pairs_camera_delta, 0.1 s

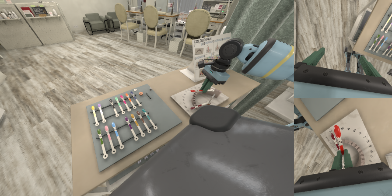R 309 -47 531, -10 71 70, -18 -71 68, 9. L -403 145 119, 0 68 73, 79 -44 41, 110. Base. Head -37 47. Camera 486, 0 -68 -73

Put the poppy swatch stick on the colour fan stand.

R: position x=+7 y=+8 z=-5 grip=-9 | L: position x=+0 y=+0 z=+0 | base forward=+0 left=+0 turn_left=+0.0
